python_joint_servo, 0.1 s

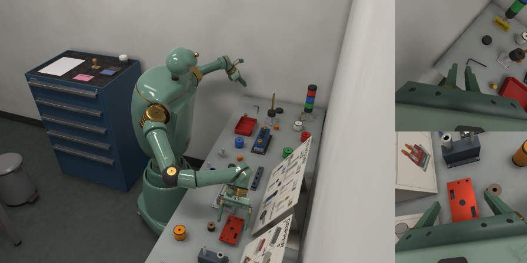R joints 74 50 -61 81 90 -140 -15, 566 -488 56, -2 -61 -79, -100 2 1, 103. L joints 145 133 -110 140 91 -102 -118, 341 528 151, 59 27 -76, 42 -91 1, 19. Torso joints 233. Base. Camera 789 -1327 1157, -32 74 -59, 93 37 -4
right.servo_j([1.290, 0.872, -1.073, 1.420, 1.578, -2.446, -0.267])
right.gripper.move(0.103)
left.servo_j([2.538, 2.327, -1.923, 2.450, 1.594, -1.781, -2.063])
left.gripper.move(0.019)
torso.move(0.233)
base.move(0.000, 0.000, 0.000)

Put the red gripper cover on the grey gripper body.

right.servo_j([1.290, 0.869, -1.073, 1.416, 1.576, -2.445, -0.269])
